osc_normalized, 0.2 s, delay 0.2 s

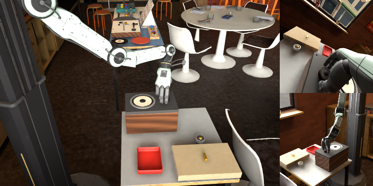R 518 333 182, 0 0 -100, -6 -100 0, 55, tips 20 19 148, 31 93 150, 8 94 150, -13 49 79. Base. Camera 635 -794 942, -19 82 -54, 98 22 -2

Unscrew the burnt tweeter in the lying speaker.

[0.000, 0.000, 0.000, 0.000, 0.001, -0.013, 0.23, 0.000, 0.009, 0.000, 0.000, -0.017, 0.000, 0.000, -0.016, 0.000, 0.000, 0.000, 0.000, 0.000, 0.000, 0.000]
